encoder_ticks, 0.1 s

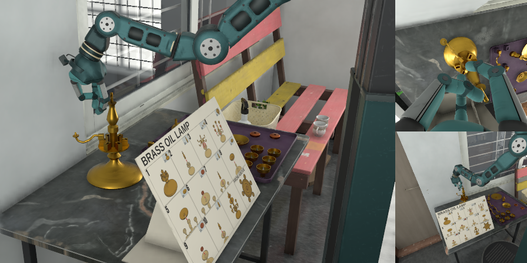R joints -4 38 69 9 -74 148, 633 31 218, -1 -19 -98, -84 -53 11, 27, tips 0 30 106, 16 9 152, -16 9 152. Torso joints 743. Base. Camera 201 1290 718, 10 -91 -40, -99 -12 3
2000,2477,2836,2155,1212,3736,27,0,30,106,16,9,152,-16,9,152,743,0,0,2048

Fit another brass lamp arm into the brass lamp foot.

2045,2462,2996,2293,1032,3516,27,0,30,106,16,9,152,-16,9,152,743,0,0,2048
